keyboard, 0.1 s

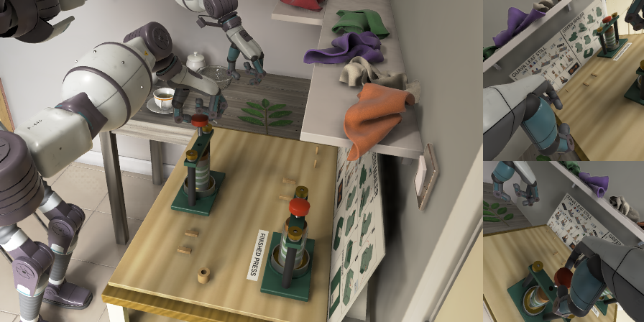R -75 590 984, 2 100 0, 98 -2 22, 24, tips 24 28 133, 25 88 135, 8 56 79. L 46 610 1279, 1 100 -1, -84 1 54, 21, tips 25 -29 133, 25 -87 135, 9 -55 92. Base. Camera 841, 3 58 81, 100 -6 0

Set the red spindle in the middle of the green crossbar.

R> f3 x16
